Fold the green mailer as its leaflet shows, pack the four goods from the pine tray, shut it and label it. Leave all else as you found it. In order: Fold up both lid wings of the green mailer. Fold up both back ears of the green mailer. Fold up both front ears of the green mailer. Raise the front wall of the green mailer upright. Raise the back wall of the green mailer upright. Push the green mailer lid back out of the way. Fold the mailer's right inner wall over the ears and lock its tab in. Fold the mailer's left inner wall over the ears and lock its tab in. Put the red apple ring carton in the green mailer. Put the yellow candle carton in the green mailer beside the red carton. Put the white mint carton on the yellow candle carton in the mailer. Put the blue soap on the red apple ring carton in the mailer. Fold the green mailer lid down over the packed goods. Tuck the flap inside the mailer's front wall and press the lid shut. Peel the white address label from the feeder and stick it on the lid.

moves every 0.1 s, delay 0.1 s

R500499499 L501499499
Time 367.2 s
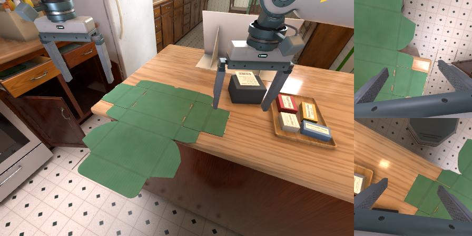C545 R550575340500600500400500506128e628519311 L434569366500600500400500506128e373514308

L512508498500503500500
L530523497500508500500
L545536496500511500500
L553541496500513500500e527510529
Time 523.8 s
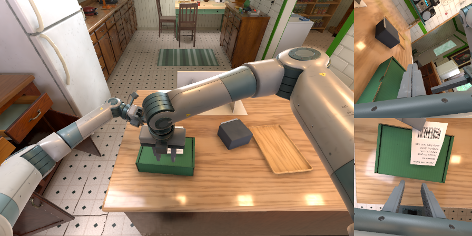C545 R495629331501599513600501492041e576547337 L493626363593515466499410456000e389608310

hold
hold
hold
hold
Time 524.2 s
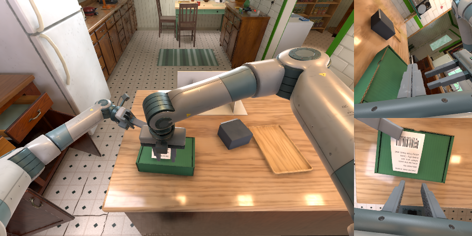C545 R495629331501599513600501492041e576547337 L487626360592515463496410456000e388608309

hold
R493505510501500500500e494502501 L499510499501501501500
R487512522e487505501 L499520501
R483518529e484512502 L500524504e512506506
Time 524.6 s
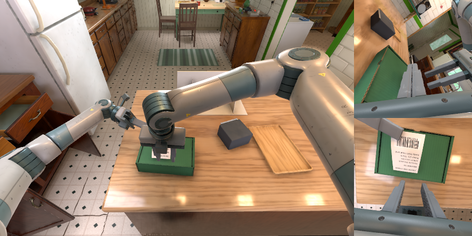C545 R493631333501599514600500492041e574548338 L486629360591515462497410456000e389609309

R484522529501500500500 L501522506
R489525520 L502517507
R495530510 L502518506
R499528502 L502518505
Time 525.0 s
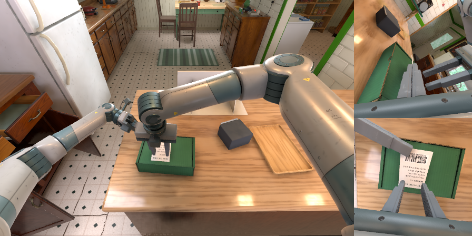C545 R488639342501599514600500492041e570554338 L486636363591515462496410456000e393611311

R500522500 L502517504
R501512499 L501512502
hold
hold
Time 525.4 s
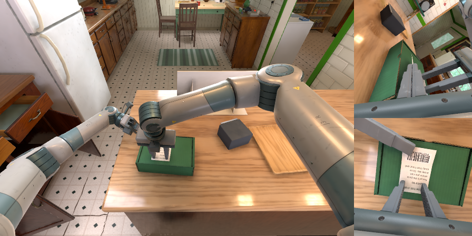C545 R487645343501599515600500492041e569557338 L486642365591515462496410456000e396612313

hold
hold
hold
L501499500
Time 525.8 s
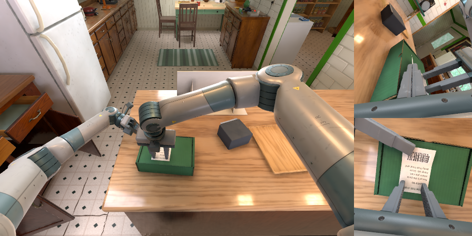C545 R487645343501599515600500492041e569557338 L486642365591515462497410456000e396612313

L501499501
hold
hold
L501496501500500500513
L501494501
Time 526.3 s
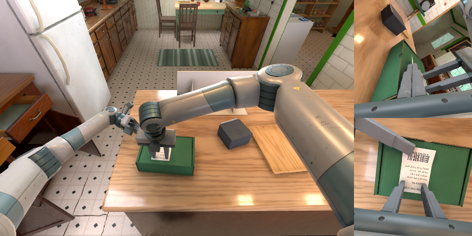C545 R488645344501599515600500492041e569557338 L486642365591515461496410456011e396612313

L501496502
L499497503
L488498506
L475497509
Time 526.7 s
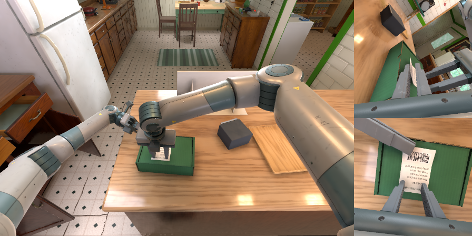C545 R487645343501599515600500492041e569557338 L485641366591515461496410456013e396611313

L465489514
R501504498 L460479516
R501493498 L458468518
R501482501 L459464516
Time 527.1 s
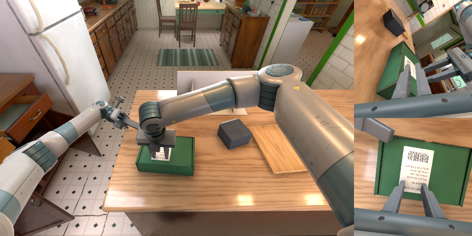C545 R488645343501599514600500492041e569557338 L471635372591515462497410456013e394605316

R502480517 L472473510
R504489532
R505506529 L499496499
R503517515
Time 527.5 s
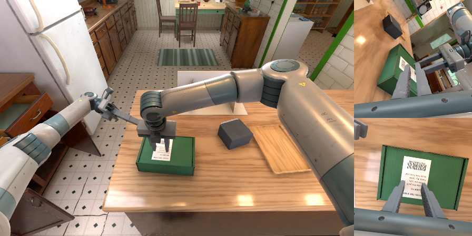C545 R489641352501599514600500492041e571555338 L463628375591515462497410456013e392601317

R501518503
R500511499
R500493499e499495500
R501482503e500487501
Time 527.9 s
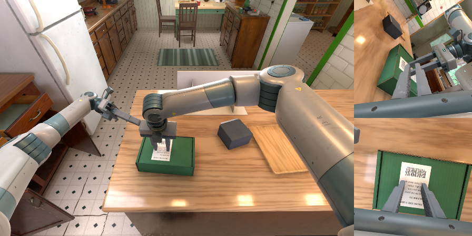C545 R489645353501599514600500492041e570558338 L463628375591515461496410456013e392601317

R502481520 Le504500502
R504491534
R504504530
R503517514
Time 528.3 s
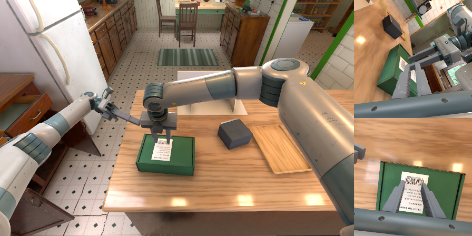C545 R489641362501599514600500492041e570554338 L463628375591515461497410456013e392601317

R502519502
R501510499
R501485498
R501465498
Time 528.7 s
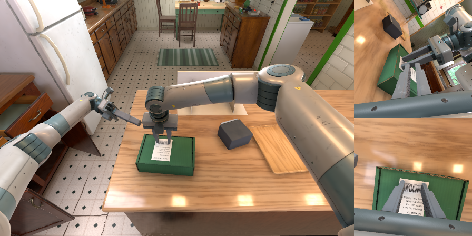C545 R489645363501599514600500492041e570557338 L463628375591515461496410456013e392601317

R501465499
R501481499
R501495498
hold
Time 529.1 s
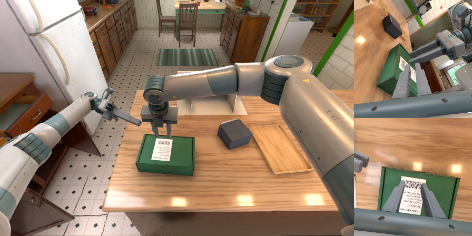C545 R489636363501599515600500492041e571551338 L463628375591515461496410456013e392601317

hold
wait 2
L502498497
hold
hold
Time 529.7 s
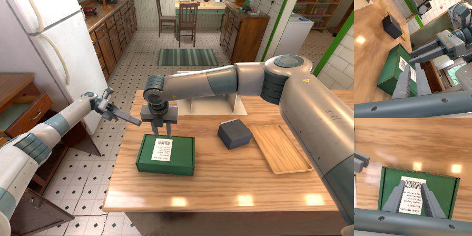C545 R489636363501599515600500492041e571551338 L464628374591515461497410456013e392601317

L501499498
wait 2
R520488494500500500538 L501490498500500500540
R539477489 L501482498500500500540
R553468486 L502476498500500500540
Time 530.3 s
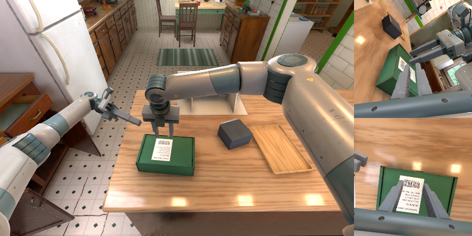C545 R496633362501599515600500492079e578549337 L464626374591515461496410456046e391600316

R556468484 L503476497501500500534
R555468484 L502476498
R551471485 L500478499
R534480489 L500484499
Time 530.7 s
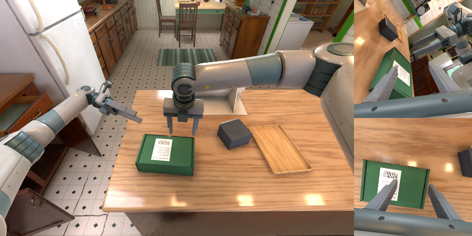C545 R514621357500599515600501492079e597541333 L464617374591516462497411455080e387598316

R517490494
hold
hold
hold
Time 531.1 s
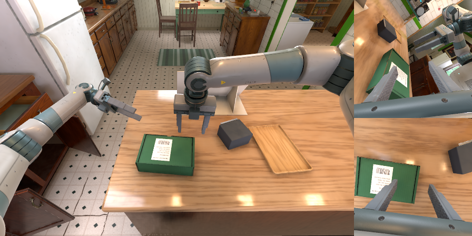C545 R519619355501599515600500492079e601540331 L464616374591515462496411456080e387597316

hold
hold
hold
hold
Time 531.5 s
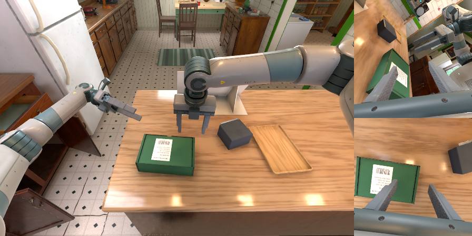C545 R519619355501599514600500492079e601540331 L464616374591515462496411455080e387597316

hold
hold
hold
hold
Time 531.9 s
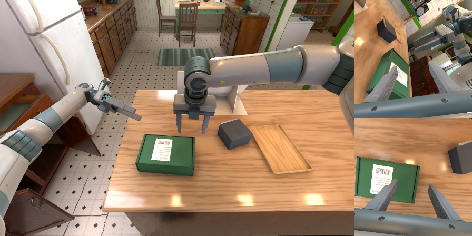C545 R519619355501599514600500492079e601540331 L464616374591515462496411456080e387597316

hold
hold
hold
hold
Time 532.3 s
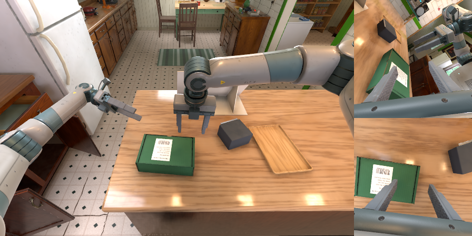C545 R519619355501599514600500492079e601540331 L464616374591515462496411456080e387597316

done
